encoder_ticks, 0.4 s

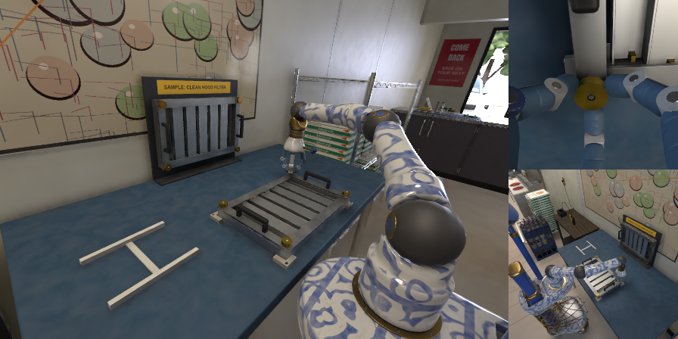R joints 64 67 70 60 -60 85 -66, 544 -349 922, 0 1 -100, 54 84 1, 22, tips 0 -22 146, 17 9 145, -14 9 145. Torso joints 503. Base. Camera 73 455 1301, 59 -70 -39, -74 -66 7
2776,2811,2841,2733,1370,3017,1293,22,0,-22,146,17,9,145,-14,9,145,503,0,0,2048

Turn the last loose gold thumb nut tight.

2758,2777,2767,2730,1438,2984,1864,7,0,-14,143,8,6,142,-10,4,141,503,0,0,2048
